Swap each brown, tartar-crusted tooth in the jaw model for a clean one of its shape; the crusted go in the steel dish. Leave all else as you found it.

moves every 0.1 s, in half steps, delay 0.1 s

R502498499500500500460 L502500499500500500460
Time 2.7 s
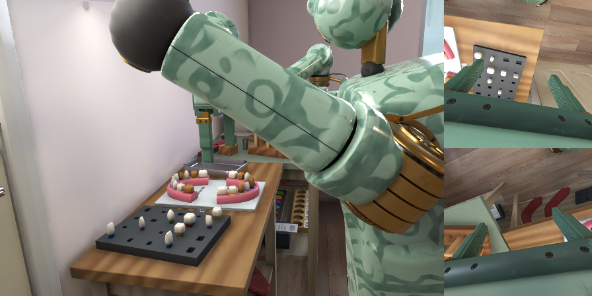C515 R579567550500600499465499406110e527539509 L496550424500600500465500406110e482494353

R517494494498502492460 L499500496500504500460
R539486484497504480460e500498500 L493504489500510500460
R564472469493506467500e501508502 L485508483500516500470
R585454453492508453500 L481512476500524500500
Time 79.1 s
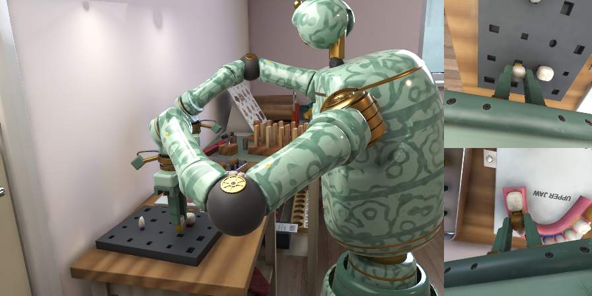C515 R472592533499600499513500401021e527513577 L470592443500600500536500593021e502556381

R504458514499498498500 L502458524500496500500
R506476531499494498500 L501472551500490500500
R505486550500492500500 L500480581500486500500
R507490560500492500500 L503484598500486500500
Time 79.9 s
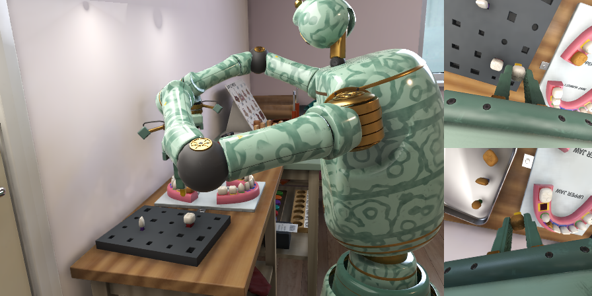C515 R474583552499600499523499403021e536512591 L471582473500600500520500598021e487548408

R507502568500490500500 L505496606501482502500
R507504568500490500500e524506529 L503498607500484500500
R507506568500490500500e523508527 L503500609502484499500
R507504566502490499500 L503500609502484501500
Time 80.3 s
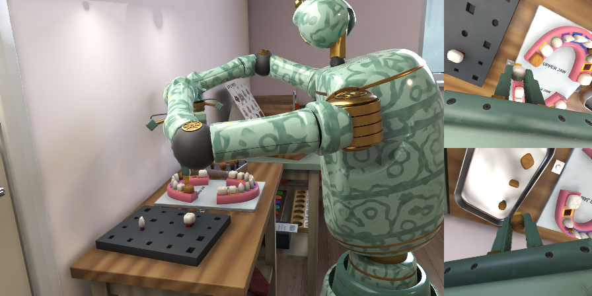C515 R475584567499600499531499405021e541514598 L471582496501600499508501600021e485545431

R509508566502490499500 L503502609502484501500e513502606
R509510566500490500500 L503506607502484501500
R506512563500492500500 L501508601502484501500
R506510556500492500500 L503506592502484501500
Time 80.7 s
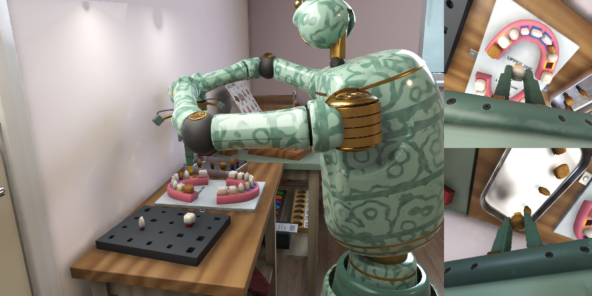C515 R477586582500600499538499407021e546519603 L472583520501600499495501600021e490544454

R507512542502492499500 L504510571502488501500
R503514526 L500512549501492502500
R501510510 L498510523
hold
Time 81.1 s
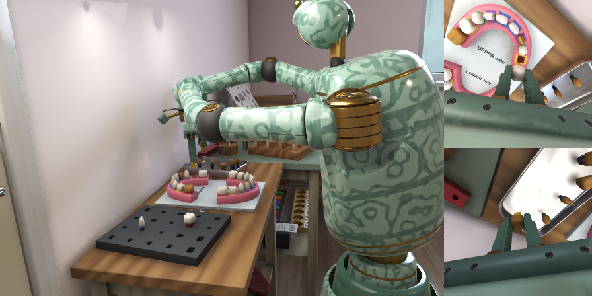C515 R477589590500600500541500409021e547522605 L472585534500600499487501599021e496543467

R502496499
L501498498
hold
hold
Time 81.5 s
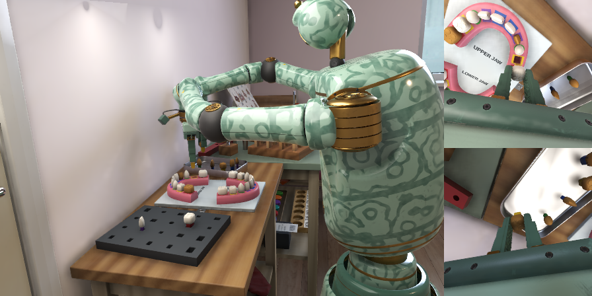C515 R477589590500600500541500409021e547522605 L472586534500600500487500599021e496544466

R500514500 L502518499502500499500
R500530500 L504538499504500501500
R502538499501498502500 L502540499
R502534499 L502532499
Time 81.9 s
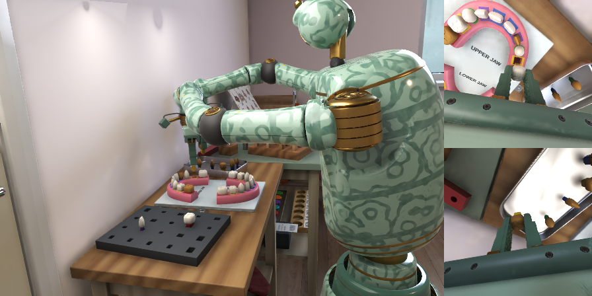C515 R477592590500600500541500409021e547523605 L472590534500600501487499599021e495547465

R502530499 L504526501
R502528499e493510498 L502526499
R502522499e495504497 L500524500
R500516500 L502526499
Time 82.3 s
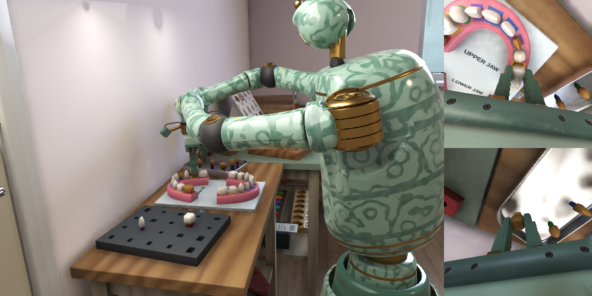C515 R478600590499600500542500409021e546527606 L472596534499600501487498599021e496551465

R500512500 L502524499
R500508500 L502520499
L502514501
hold
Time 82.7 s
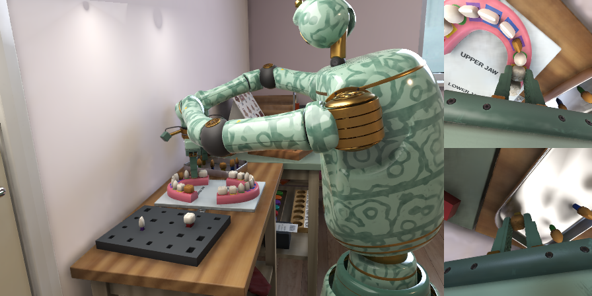C515 R478602590499600500542501409021e546527605 L472599534499600502487498599021e496552465

hold
L502508499
R500500500499500498511 L502502499499500498511
L502500501
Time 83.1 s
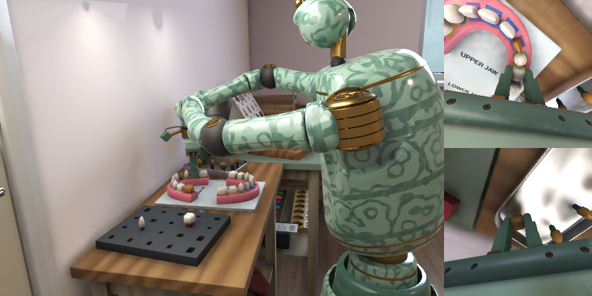C515 R478602590499600500542500409023e546527605 L472599534499600501487498599021e496552465

hold
hold
R502494499 L502494499
R500484500 L500486500
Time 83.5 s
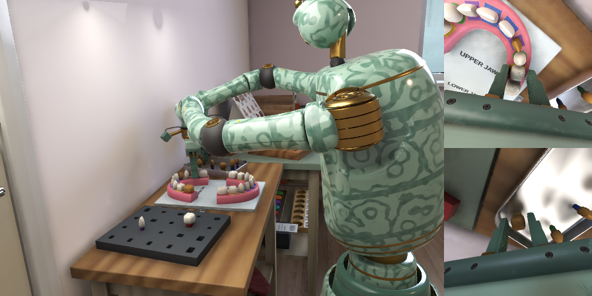C515 R478602590500600500542500409032e546527605 L472599534500600501487499599032e496552465

R500468500 L500472500
R502454499 L501462498
R501448498500500500494 L500458494500498500500
R496458485500498500500 L494464477500484500500
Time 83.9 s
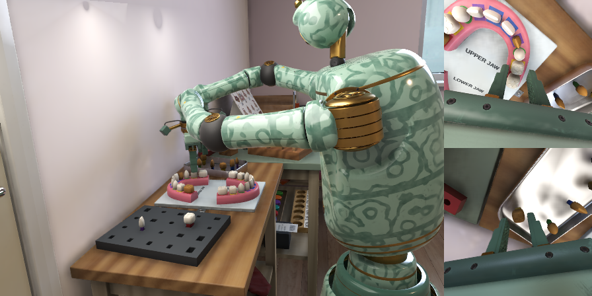C515 R478594590500600500542500409026e547523605 L472592533500600501486499599032e496548465

R491472465500494500500 L486474454500470500500
R488480445500492500500 L475484428500462500500
R485484434500492500500 L470490409500462500500
R483490428500490500500 L471494402499462498500
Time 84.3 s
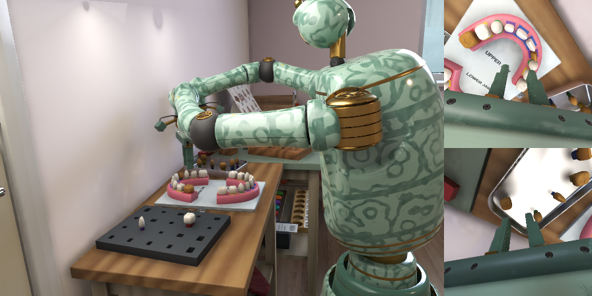C515 R475589580500600500547500412026e543521602 L468588519499600502462498592032e489546450

R481494426500490500500e466490465 L471496402499460498500
R483496426498490501500e466490463 L468498401498460499500
R483496426498490501500e468492463 L468502401498460499500
R483498428500490500500 L471502402499460498500
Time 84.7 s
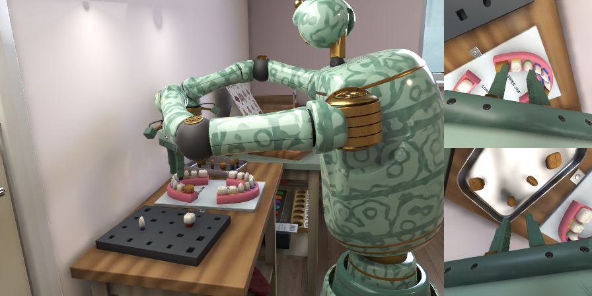C515 R471588564500600499553500415026e536519594 L461587499499600501436499577032e485545431

R481500428500490500500 L471504402499460498500
R481500426500488500500 L469504403498460499500
R483500426501488502500 L469504405498462501500
R483502428499490502500 L471506404498462501500
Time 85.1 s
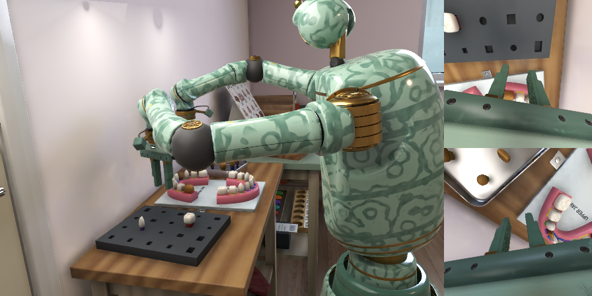C515 R467588548500600500560500420026e528519584 L454588478499600501416499555032e486544413

R481504428498490501500 L471508404499462498500
R484508432500490500500 L470510409499462498500
R486510438500492500500 L473512418498462501500
R488512454500494500500e481506459 L482514437498462501500
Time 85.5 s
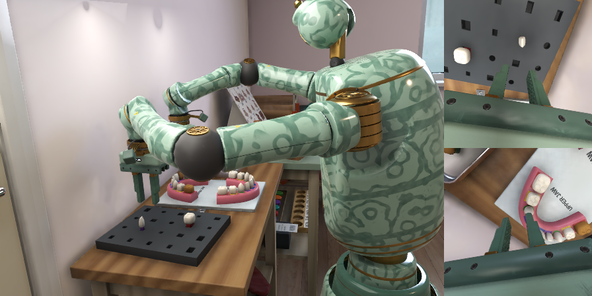C515 R463590533500600499566500425026e522521574 L448591458500600500404500529032e490544399

R492512469501494502500 L489514457498466501500
R496506485 L494508479500480500500
R501502496 L498502494500494500500
hold
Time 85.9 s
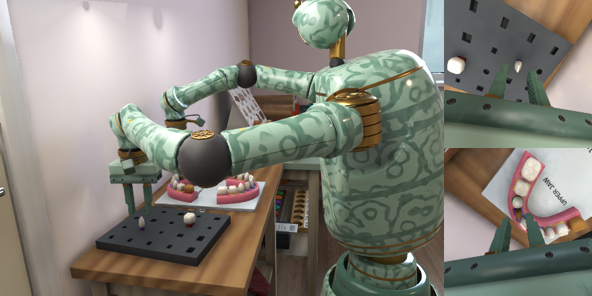C515 R462592529499600500568500426026e521522570 L446593452500600500401500513032e491544396

hold
R502516499 L502516499
R502532501 L502532499500502500500
R502536501 L500536500
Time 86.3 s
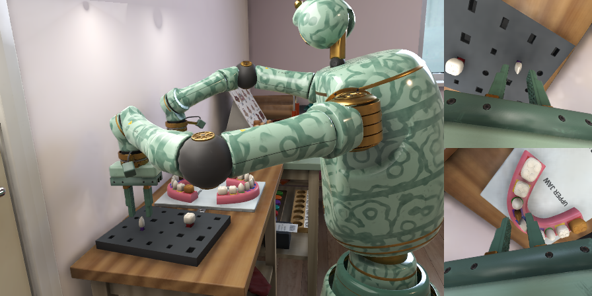C515 R462595529499600500568500426026e520524570 L446597452500600500401500513032e491547396

R501530502 L500528500
R502516499 L502514499
R502504499 L502504499
hold
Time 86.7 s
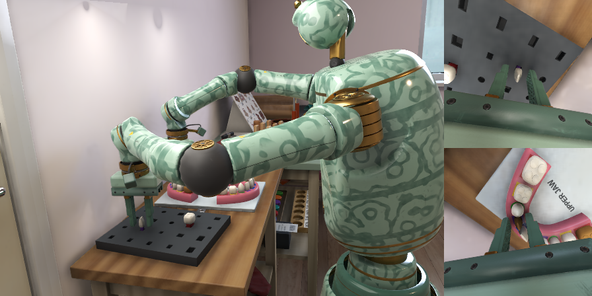C515 R462600529499600500568500426026e520526570 L446601452500600500401500514032e492549396

R500498500498500501474 L502498499500500500468
hold
hold
L500500500
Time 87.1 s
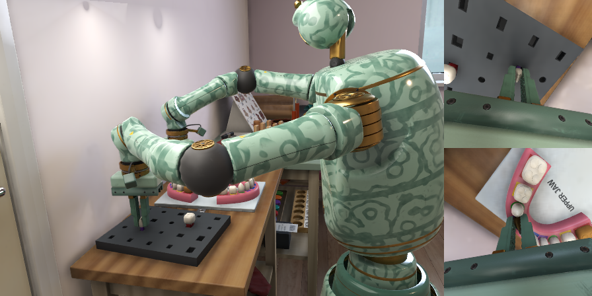C515 R462600529499600499568500426010e520527570 L446601452500600500401500514011e492549396

R502498499 L500500500500502500500
R502488499 L500498500501516502500
R502476499 L500494500501530502500
R502460499 L502486499500532500500
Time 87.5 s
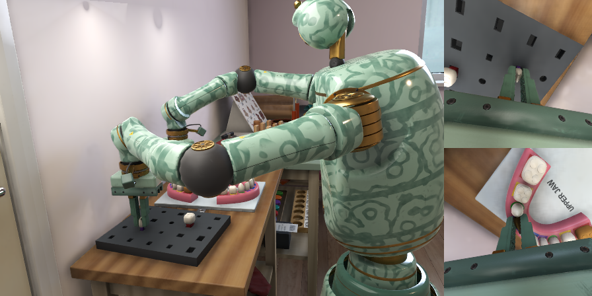C515 R462599529499600499568499426010e520526571 L446600452500600500403500525011e492549396

R502448499 L502476501500524500500
R500440500 L502466501501514502500
R503438503 L502458499
R510456514501492498500 L501452498
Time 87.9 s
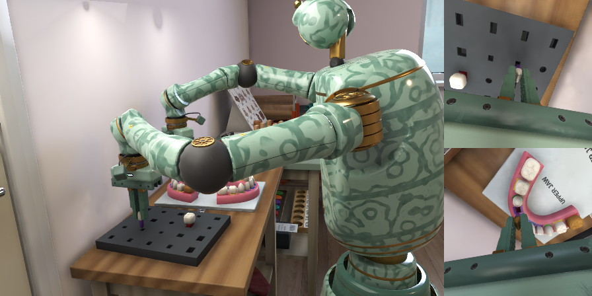C515 R462587529499600499568500426010e522520571 L446594452499600500407499536011e491546396

R516474529501482498500 L501448504
R524484545500472500500e521488542 L507456525499504498500
R531490556500466500500 L513468550499508498500
R535496563500464500500 L518478578500514500500
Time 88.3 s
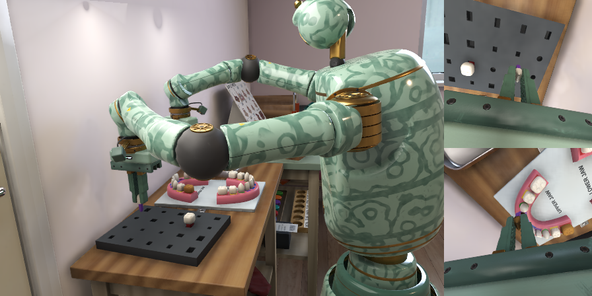C515 R467583538499600499580500440010e526517580 L447585457500600500408500539011e489541400

R535500563499464498500 L521486596501516502500
R533502564501464498500 L523490604500518500500
R533502564502464499500 L523492606500518500500
R535504563500464500500 L523494606502518501500
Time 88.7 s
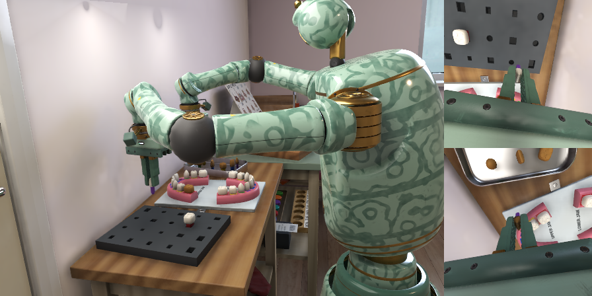C515 R474583552499600500594500465010e534520592 L451582479500600499414500551011e485539416

R534506561500464500500 L523496606502518501500
R532508562500464500500 L523498604500518500500
R532510560500466500500 L523500604500516500500e509508597
R531512558502468499500 L523502604502516501500
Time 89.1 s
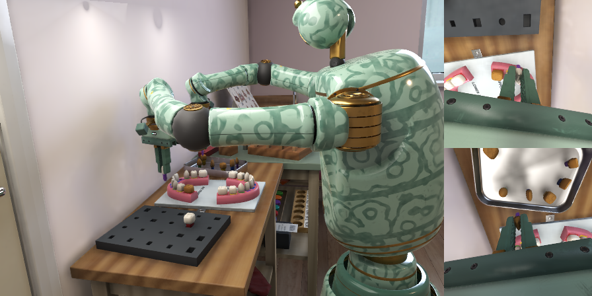C515 R481585566499600499600501491010e543525603 L456582502500600500421501562011e485539437

R528514553502470499500 L525504603502518501500
R522514538499474498500 L521506598501518502500
R515514525500482500500 L519508590501514502500
R507508513 L516512568502512501500
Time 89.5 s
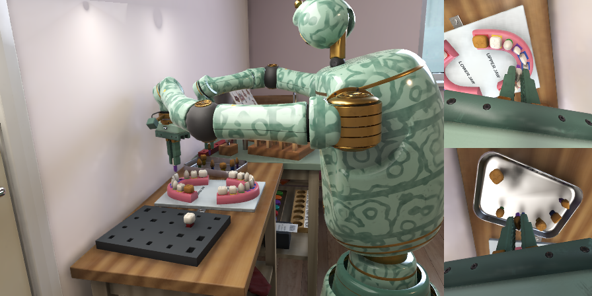C515 R485588575500600499600500510010e550528608 L461584523500600500430501571011e492540459

R503502503500498500500 L510514545502508501500
L504508522501504502500
L502502508
hold
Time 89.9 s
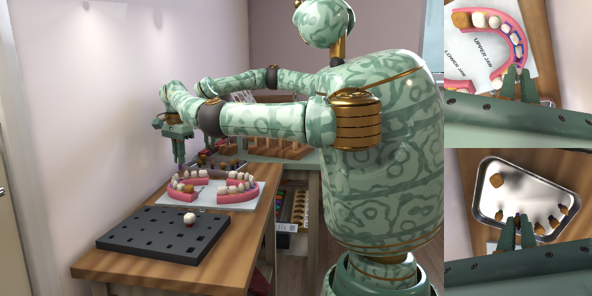C515 R485589575500600499599500511010e550529609 L462586530499600500433500574011e495540466

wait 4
L499498498
hold
hold
hold
R502514499 L502520499
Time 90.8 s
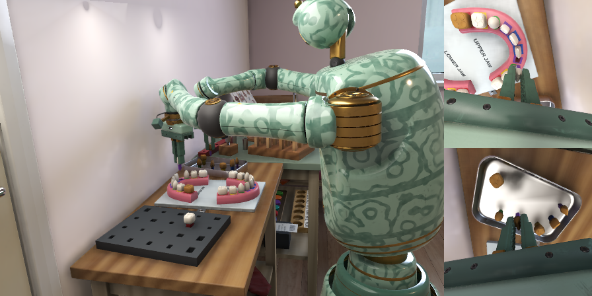C515 R485589575500600499599500511010e550529609 L462586529499600500433500574011e495540466

R500530500 L502538499502500499500
R501536502 L502540499
R500534500 L502532499
R502530499 L502526499
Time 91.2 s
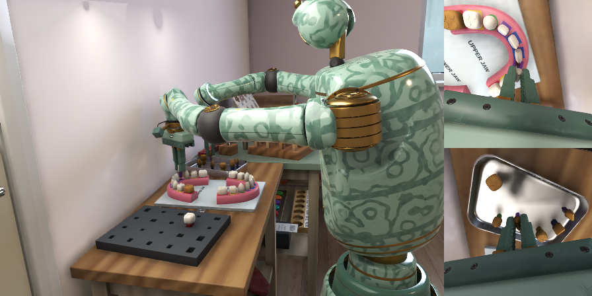C515 R485596575500600499599500511010e549533609 L462594529500600501433499574011e495545465

R502528499 L502526499
R502522499e498504499 L502526499
R500516500 L502526499
R500510500 L502522499
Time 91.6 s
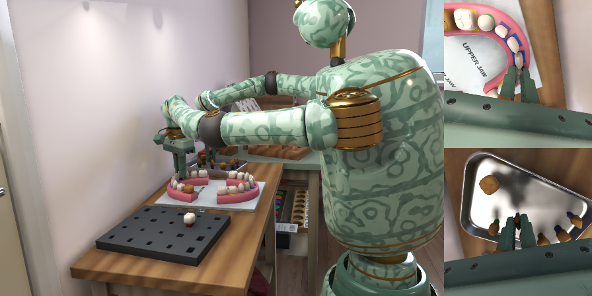C515 R485601575500600499599500511010e549534608 L462598529499600501433499574011e495548465

R502508499 L502518499
L502514499
hold
R498502501
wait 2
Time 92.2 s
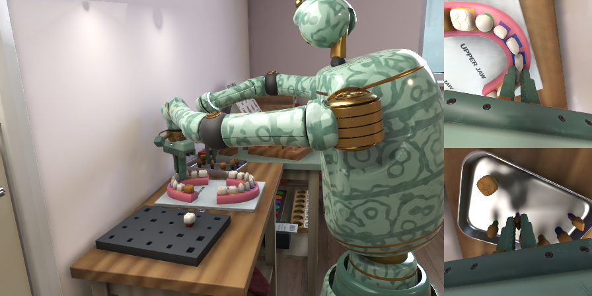C515 R486602575500600499599500511010e549535608 L462599529499600501433499574011e496548465

L502508499
R498500501500500500512 L502502499499500498512
hold
hold
L502496499
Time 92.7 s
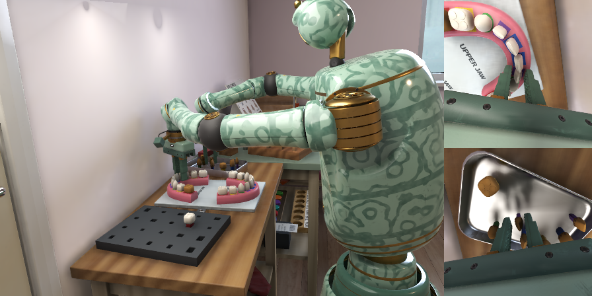C515 R485602575500600499599500511022e549535608 L462600529500600501433500574023e495548465

R502496499 L502494499
R502484499 L500484500
R502468499 L500472500
R502454499 L502462499
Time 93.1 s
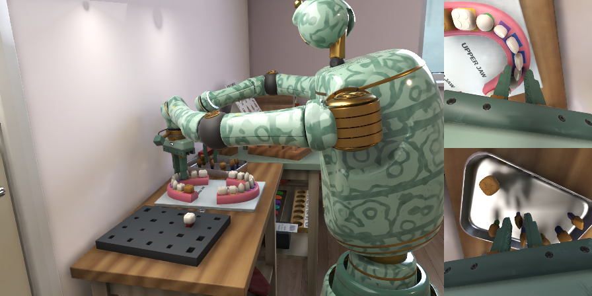C515 R485600575500600499599500511022e549534609 L462597529500600501432499574023e495548465

R501450496500498500516 L503458495500500500520
R496458476500490500500 L504464476500496500500
R491470451502480499500 L508474450500490500500
R486480423502472499500 L511482423500486500500
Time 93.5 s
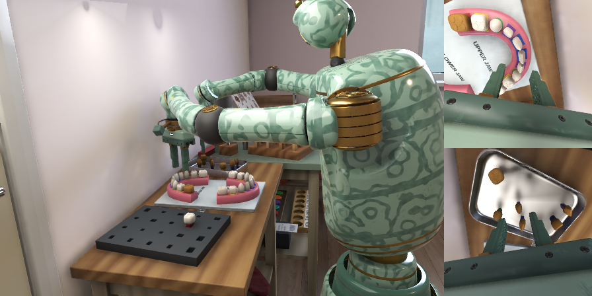C515 R485591572500600499599501516038e549530608 L463590526500600501431499572043e494544462

R482484406500468500500 L517488405500484500500e461492388
R480490400500466500500 L519494396499482498500
R482494399500464500500 L521498396499482498500
R482496397498464501500 L521500396499482498500
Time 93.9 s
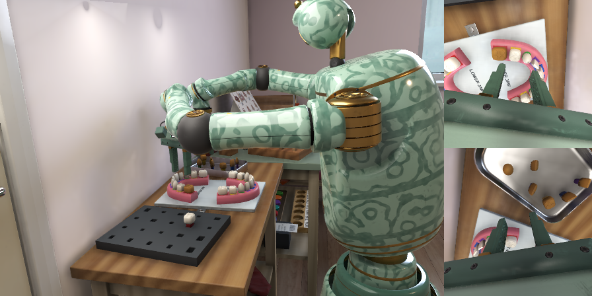C515 R480588549500600500590500543038e535528596 L466588504499600501422498562043e485543433

R482498397498464501500e448498435 L521502396498482499500
R482500399500464500500 L519504396498482499500
R482500399500466500500 L519504396499482498500
R482504399500466500500 L519506398499480498500
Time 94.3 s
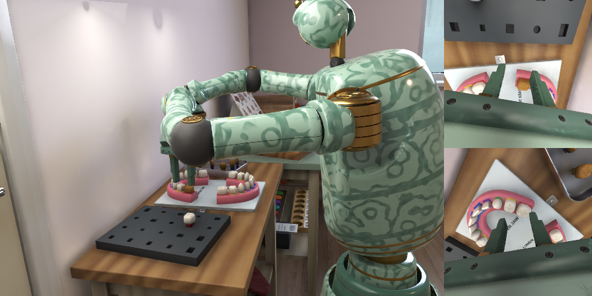C515 R476588527501600500576500565038e524528581 L470588482499600501414498551043e486542411

R480504400499464502500 L519508398498480499500
R482508406499466502500 L518512402498484499500
R484510413500470500500 L516514411499486498500
R489514433500476500500 L514516432499488498500
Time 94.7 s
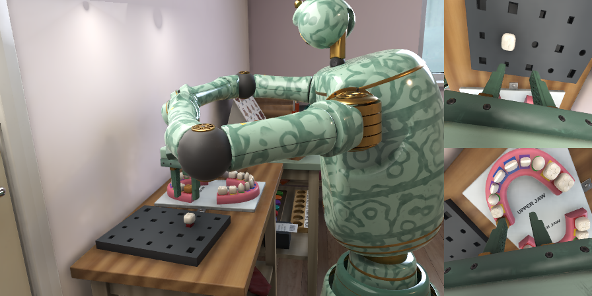C515 R472590507501600500557499582038e517532563 L474591461499600501408499540043e493542391

R492514454499482502500 L511516454498490499500
R497508480 L507510478
hold
R500498500500500500500 L502500499500500500500
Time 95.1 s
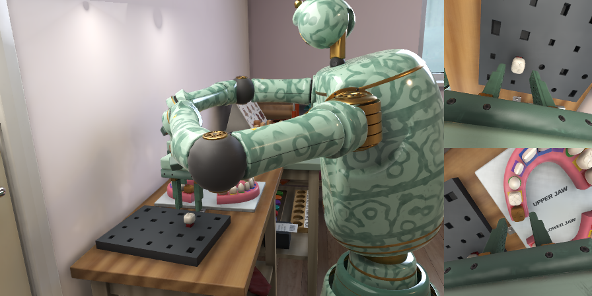C515 R471592500500600499550500586038e516534558 L475593455499600500406499535043e496543386

hold
L500498500
R502502501 L500500500
R502518501 L500516500
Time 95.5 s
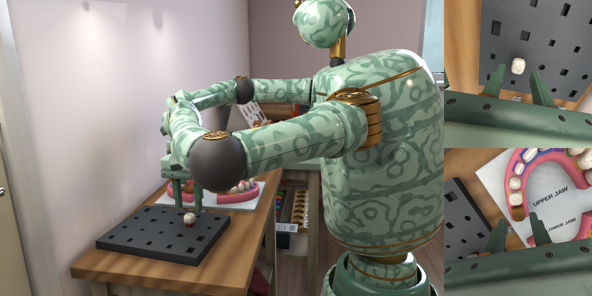C515 R471592500501600500550500587038e516534557 L475593455499600500406499535043e496543386

R502532501 L500532500
R500536500 L499534498
R500530500 L502526499
R502516499 L502514499
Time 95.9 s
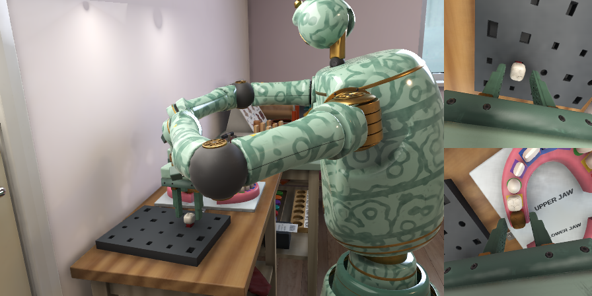C515 R471599500501600500550500586038e516539558 L475600455499600500406500535043e497547385

hold
hold
R502498499500500500462 L502500499500500500460
L502500499500500500460
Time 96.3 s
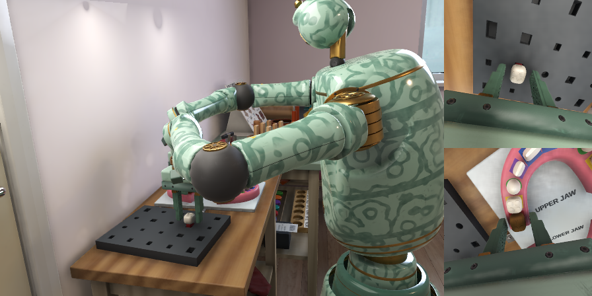C515 R471600500501600500550500586033e516539558 L475600455500600500406500535031e497547385

L502498499500500500469
hold
R500496500
R500488500 L500488500
R500476500 L500476500500502500500
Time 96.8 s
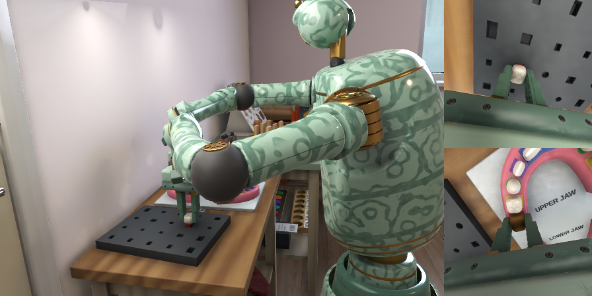C515 R471600500501600500550500586023e516539558 L475600454500600500406500535023e497547385

R500460500 L502466501
R502446499 L502456501
R502436499 L502448499
R503424503 L502446499500498500500
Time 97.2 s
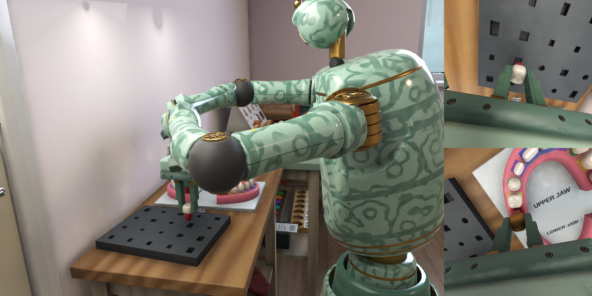C515 R471590500500600499550500586023e516534558 L475591455499600500407499536023e496542386

R509452518e507466519 L500460508500486500500
R516480539e510478539 L499474521500472500500
R524494560 L499482535500466500500
R532492574 L497484544500462500500
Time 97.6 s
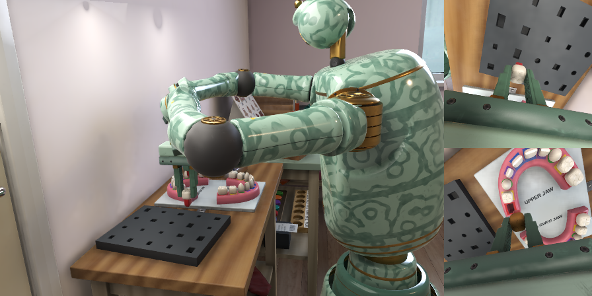C515 R474583508500600500550500587023e518528566 L474584459500600500402500520023e494536389

R535494580 L496488549500460500500
R533496580 L496492549500462500500
R533498580 L498494548500462500500e482490544
R535500580 L498494548500460500500
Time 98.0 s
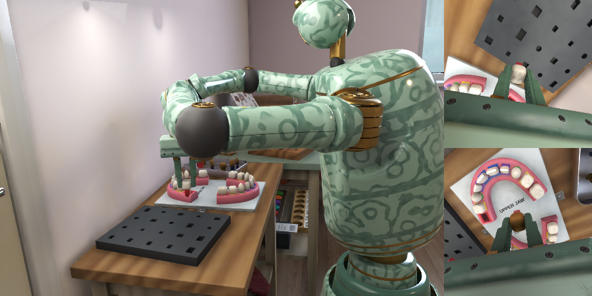C515 R481583525500600499550501587023e526528583 L473582469500600500400500490023e490532399

R536502582 L497494550502460501500
R533502580 L497496550502462501500
R533504580 L498500550500462500500
R533504580 L497500550500462500500
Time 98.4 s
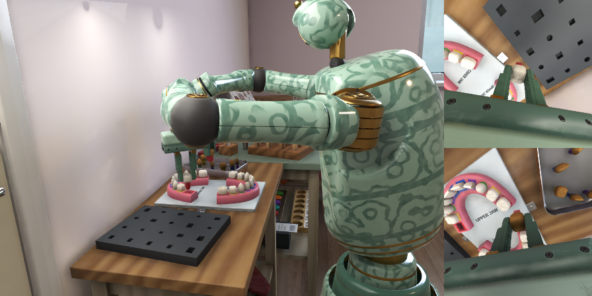C515 R488583543500600500550500587023e536529597 L472582480500600500408500461023e487529409

R533504580 L497500550501462502500
R535506578 L498500548501460502500
R535508578 L498502548500460500500
R533508578 L496504549502462499500
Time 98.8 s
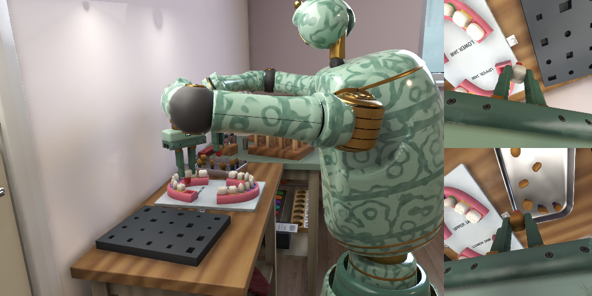C515 R495585560500600500550500587023e549532609 L471582491500600499423500436023e486526420

R530510575 L497506546501464502500
R528512567 L498508542501464502500
R524512552 L499510529500466500500
R515512535 L499512519502472499500
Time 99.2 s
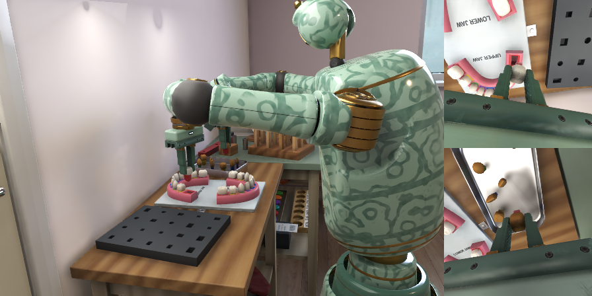C515 R501587575500600500550500586023e561535615 L471584500500600499443499418023e486525429

R508508516 L500508508502484501500
L500502500501494502500
hold
L502498499
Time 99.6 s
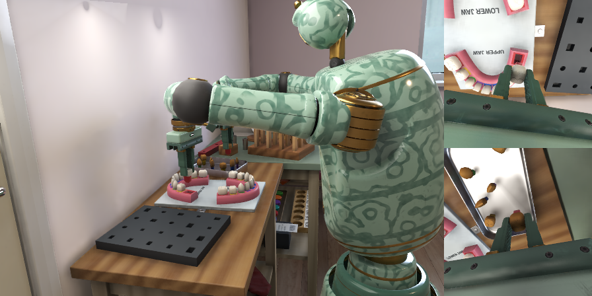C515 R502589577500600500550500586023e563536616 L470586501499600500450500413023e486525430

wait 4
L502498501
hold
L502498499
hold
R500508500 L501510498
